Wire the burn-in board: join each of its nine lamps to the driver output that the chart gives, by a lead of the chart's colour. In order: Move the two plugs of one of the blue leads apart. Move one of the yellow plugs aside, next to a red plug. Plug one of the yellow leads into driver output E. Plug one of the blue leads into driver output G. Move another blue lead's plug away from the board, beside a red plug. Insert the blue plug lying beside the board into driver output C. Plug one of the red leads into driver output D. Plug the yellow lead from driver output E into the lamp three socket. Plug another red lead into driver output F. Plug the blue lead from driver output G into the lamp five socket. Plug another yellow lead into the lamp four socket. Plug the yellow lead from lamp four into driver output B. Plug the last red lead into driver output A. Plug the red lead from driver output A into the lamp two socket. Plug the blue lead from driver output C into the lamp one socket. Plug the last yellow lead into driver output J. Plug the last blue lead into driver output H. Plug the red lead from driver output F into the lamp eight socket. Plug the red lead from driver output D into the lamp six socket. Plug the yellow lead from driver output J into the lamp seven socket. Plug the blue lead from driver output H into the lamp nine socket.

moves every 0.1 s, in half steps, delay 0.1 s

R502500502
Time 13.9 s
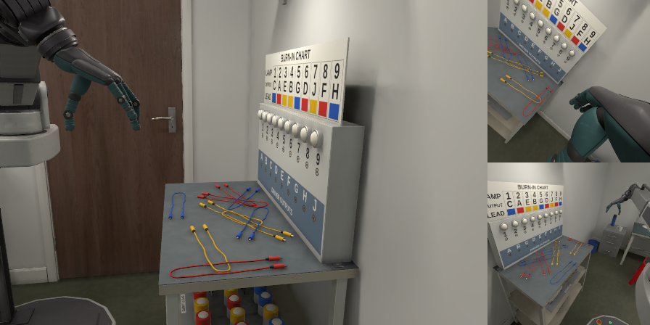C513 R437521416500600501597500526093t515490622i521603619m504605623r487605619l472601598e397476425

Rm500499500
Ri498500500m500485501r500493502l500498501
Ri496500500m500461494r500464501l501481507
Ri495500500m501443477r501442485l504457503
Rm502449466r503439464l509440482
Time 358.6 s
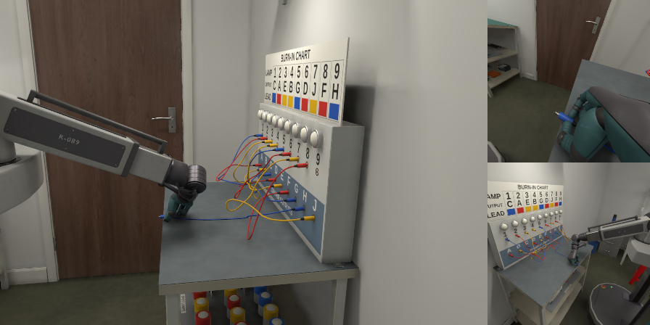C513 R438617531457590495489500599000t520537602i520558602m507533575r492529568l484531559e446563495

R500496500t498508497i501492497m500500496r500500496
R500494502t499508496i501492496
R500484500t500510495i501491495r500500497
R500474500t500508496i501493496m500500499l501500500
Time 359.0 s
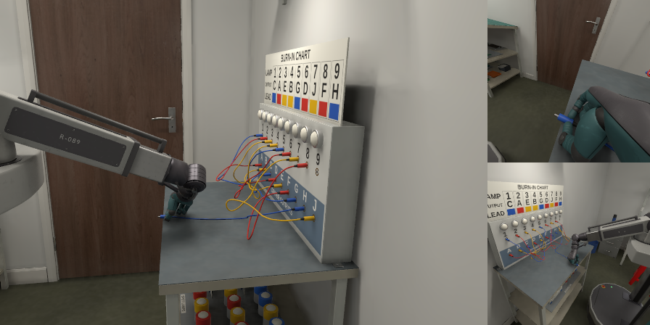C513 R437616531457590495489500599000t518537603i519558603m507532571r492529565l483531557e446562495

R502478498t501504498i501496499
hold
Ri501496498
Rl500500501
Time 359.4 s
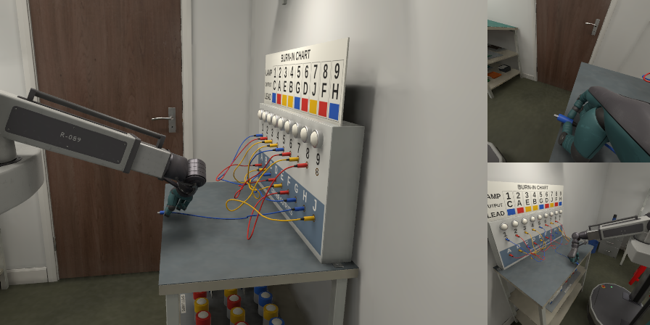C513 R437612531457590495489500599000t519537604i519558604m507532570r493528564l483531556e446559495

R502498500t500505497i501495497
R502482498500502502500t500508495i501493495m500500501r499501499
R506460496500504502500t500509495i501492495
R520440485500512502500t501510495
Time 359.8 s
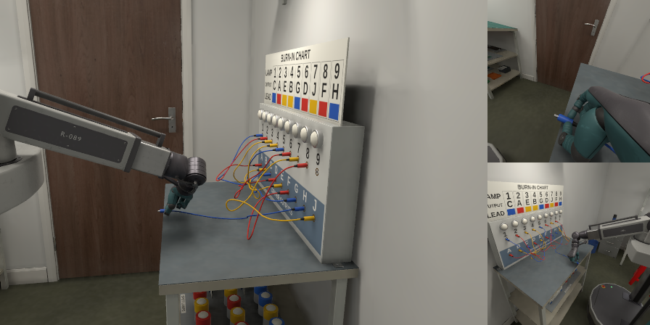C513 R438610531456590495490500599000t518537603i519558603m507532570r492529564l483531557e446558495

R533430475500522502500i502491495m500500499
R553430462500538502500
R572438450500550504500t502512493i502490494
R584450441500558506500t502514491i502488493
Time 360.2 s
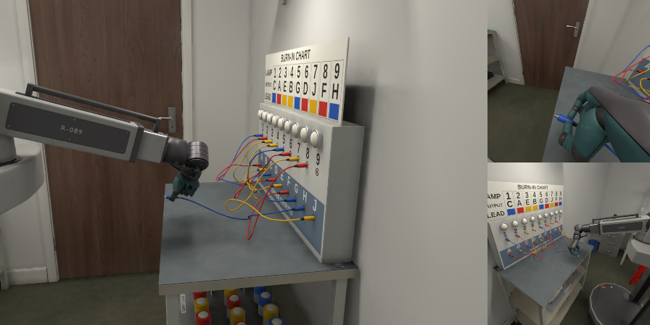C513 R446595525455589505511500599000t518537604i520557603m507532570r492529564l483531557e447546487

R586460439500562506500t502516489i502487491
R588466443502562504500t502518488i503486491
R590468445502562504500t503520486i504485489
R590470447500562504500i503485489
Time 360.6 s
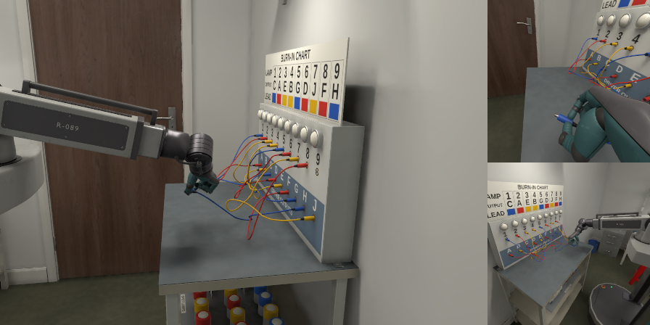C513 R464587514458587525552501585000t518538604i520557603m507532570r492529564l483531557e450539472

R590472447500562504500
R588474449502564502500
R585474451502564502500
R579474453502564502500
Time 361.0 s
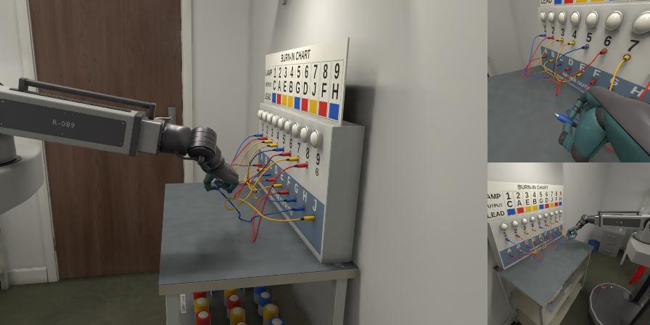C513 R483580504471586542584502554000t519538604i519557603m507532570r492529564l483531557e452534462

R575474456502562502500
R571474456504562500500
R567476458504564500500
R561476458502564500500
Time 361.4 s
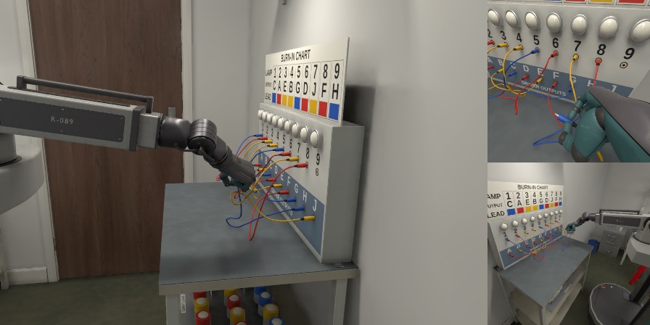C513 R499575495490584553599504512000t519538604i519557603m507532570r492529564l483531557e452530458

R557474462502564498500
R553476464502564498500t503520484i503485490
R551478466504562498500
R551478468502562496500t502519486i504484488
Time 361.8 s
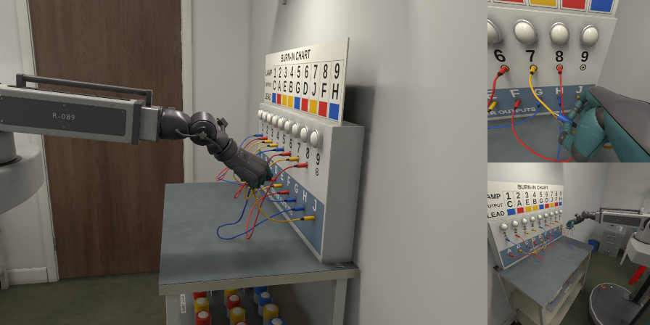C513 R511569487515583554594505467000t519538604i519557603m507532570r492529564l483531557e452526461

R549480472502564496500
R547482476500564496500
R545482479500564494500
R545482479500562494500
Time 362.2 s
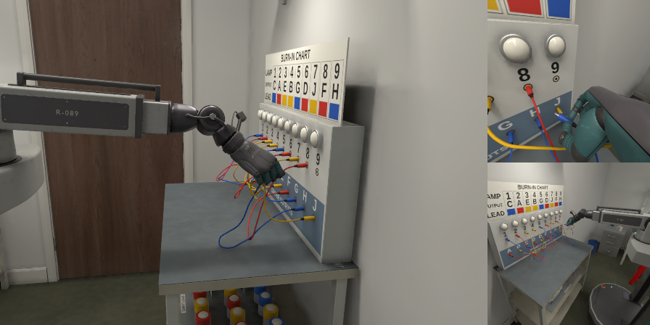C513 R522565481539582543571504429000t519538604i519556603m507532569r492529564l483531557e456523469

R547484480498562494500
R552488486498558496500
R556490490498550496500
R556492494498536498500
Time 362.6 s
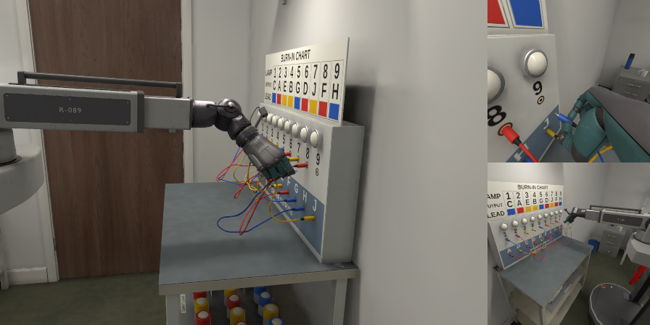C513 R532562476555580522535502406000t519538604i519556603m507532569r492529564l483531557e466522481

R550496500498522498500
R532498503t501517489i503486491r500500498l501500500
R514500502500504500500t500512492i502490494l501500499
R504500500500502500500t500510494i502492496
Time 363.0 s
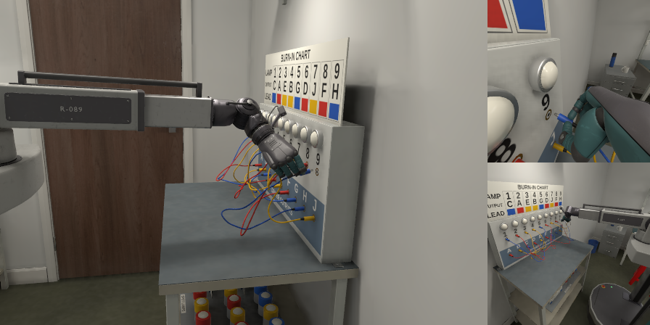C513 R540561476559580513522500402000t519538605i519557603m507532570r492529564l483531556e478521487

Rl501500500
hold
hold
hold
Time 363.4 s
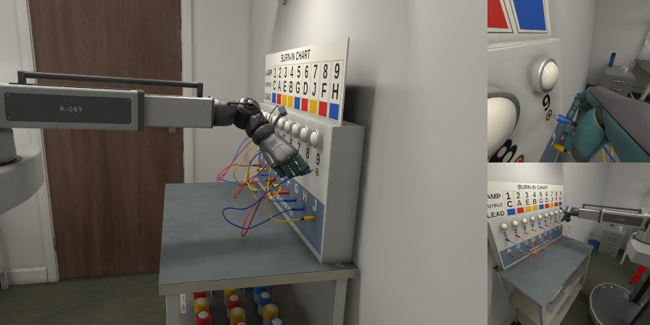C513 R541561476559580513521500402000t518538605i522557604m507532570r492529563l483531556e479521488

hold
hold
R504498500498502508500
R506496502497504518500
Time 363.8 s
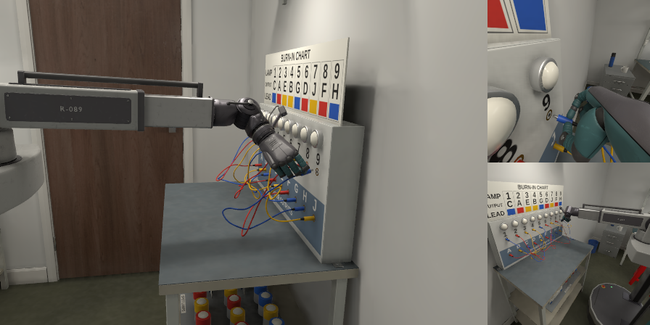C513 R541561476558580513521500402000t518538605i522557604m507532570r492529563l483531556e479521488

R510496502495506522500
R510498502495506520500
R508498502496504512500
R508500500
